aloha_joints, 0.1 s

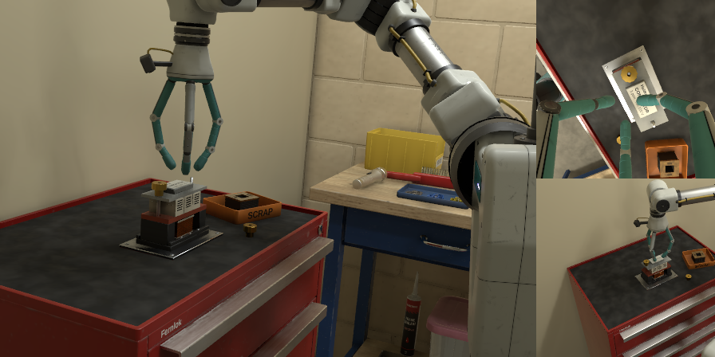R joints 144 42 -121 107 125 -86 121, 544 -205 146, 0 1 -100, 39 -92 -1, 36, tips 0 -24 199, 21 12 199, -21 12 200. Torso joints 295. Base. Camera 154 866 392, 22 -95 -22, -97 -24 7
[2.517, 0.726, -2.111, 1.865, 2.183, -1.494, 2.116, 0.20, 0.000, -0.024, 0.199, 0.021, 0.012, 0.199, -0.021, 0.012, 0.200, 0.295, 0.000, 0.000, 0.000]

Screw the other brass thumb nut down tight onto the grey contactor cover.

[2.488, 0.894, -2.059, 2.015, 2.096, -1.550, 1.551, 0.20, 0.000, -0.024, 0.199, 0.021, 0.012, 0.199, -0.020, 0.012, 0.200, 0.295, 0.000, 0.000, 0.000]
